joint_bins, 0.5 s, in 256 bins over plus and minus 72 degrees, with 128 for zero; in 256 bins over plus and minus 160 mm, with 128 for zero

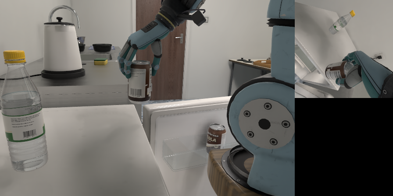R joints 55 -5 -26 135 -129 -50 45, 405 -390 993, 7 -27 -96, 97 24 1, 58, tips 16 12 124, 21 84 125, 4 85 125, -13 78 122, -27 80 109. Torso joints 526. Camera 498 219 1100, -18 -94 -28, -98 18 1

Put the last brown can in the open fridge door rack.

145 148 109 124 131 110 90 115 128 128 128 128 128 128 128 128 128 128 128 128 128 128 128 128
